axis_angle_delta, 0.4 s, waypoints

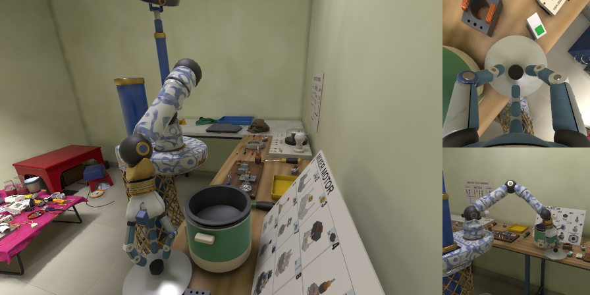R 441 -450 78, 26 -21 -94, -92 -36 -17, 41, tips 0 -31 147, 23 13 147, -25 13 147. Base. Camera 787 -667 467, -50 80 -33, 85 52 -5

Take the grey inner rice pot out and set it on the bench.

position: 1.4 2.3 8.6; rotation: 0.64 0.77 0.00 6.3; gripper: 4.4; thumb: 0.0 0.1 0.0; index: 0.3 0.2 -0.1; middle: -0.2 0.1 0.0
base: 0.0 0.0 0.0
